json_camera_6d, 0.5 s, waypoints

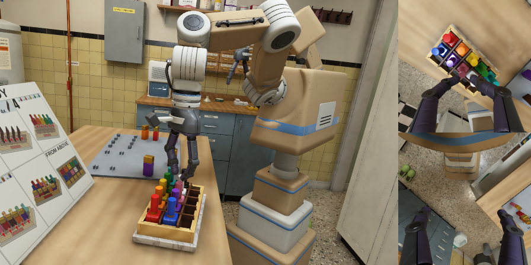R 181 -237 1203, -10 96 27, -68 13 -72, 126, tips 0 -74 146, 0 74 147. L -43 88 579, -10 96 26, -62 -26 74, 18, tips 0 18 146, 0 -16 146. Base. Camera 1223, 10 -96 -27
{"right": {"position": [0.181, -0.237, 1.203], "rotation": [0.725, 0.260, -0.638, -0.681, 0.134, -0.720], "gripper": 0.126, "thumb": [0.000, -0.074, 0.146], "index": [0.000, 0.074, 0.147]}, "left": {"position": [-0.043, 0.088, 0.579], "rotation": [-0.778, 0.084, -0.623, -0.620, -0.262, 0.739], "gripper": 0.018, "thumb": [0.000, 0.018, 0.146], "index": [0.000, -0.016, 0.146]}, "base": [0.000, 0.000, 0.000]}

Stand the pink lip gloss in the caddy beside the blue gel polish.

{"right": {"position": [0.181, -0.237, 1.203], "rotation": [0.726, 0.260, -0.637, -0.680, 0.133, -0.721], "gripper": 0.126, "thumb": [0.000, -0.074, 0.146], "index": [0.000, 0.074, 0.147]}, "left": {"position": [-0.054, 0.012, 0.721], "rotation": [-0.538, 0.172, -0.825, -0.837, -0.222, 0.500], "gripper": 0.020, "thumb": [0.000, 0.018, 0.146], "index": [0.000, -0.018, 0.146]}, "base": [0.000, 0.000, 0.000]}
